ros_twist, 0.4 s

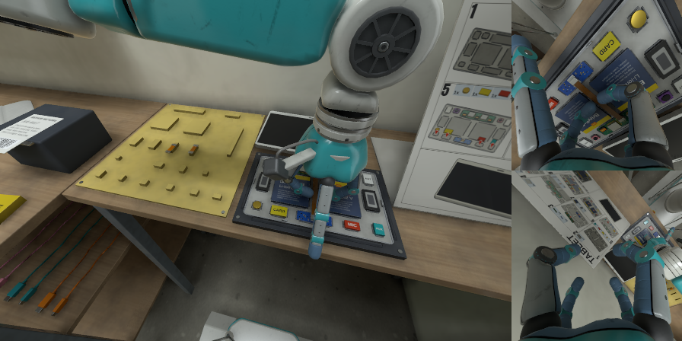R 442 -182 382, 10 -26 -96, 1 97 -26, 60, tips 0 -37 123, 36 0 123, 0 36 123, -36 0 123. L 356 -32 11, -1 0 -100, 1 100 0, 7, tips 0 10 111, 93 0 111, 0 -10 111, -88 0 115. Base. Head 13 46. Camera 156 18 260, 68 16 -72, 22 -97 0

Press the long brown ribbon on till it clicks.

right_twist: {linear: {x: 0.000, y: 0.000, z: 0.000}, angular: {x: 0.00, y: 0.00, z: 0.00}}
right_gripper: {position: 0.060}
right_thumb: {thumb_x: 0.000, thumb_y: 0.000, thumb_z: 0.000}
right_index: {index_x: 0.000, index_y: 0.000, index_z: 0.000}
right_middle: {middle_x: 0.000, middle_y: 0.000, middle_z: 0.000}
right_ring: {ring_x: 0.000, ring_y: 0.000, ring_z: 0.000}
left_twist: {linear: {x: 0.000, y: 0.000, z: 0.000}, angular: {x: 0.00, y: 0.00, z: 0.00}}
left_gripper: {position: 0.012}
left_thumb: {thumb_x: 0.000, thumb_y: 0.003, thumb_z: 0.000}
left_index: {index_x: 0.007, index_y: 0.000, index_z: -0.008}
left_middle: {middle_x: 0.000, middle_y: 0.000, middle_z: 0.000}
left_ring: {ring_x: -0.006, ring_y: 0.000, ring_z: -0.006}
cmd_vel: {linear: {x: 0.000, y: 0.000}, angular: {z: 0.000}}
head: {pan: 0.00, tilt: 0.00}
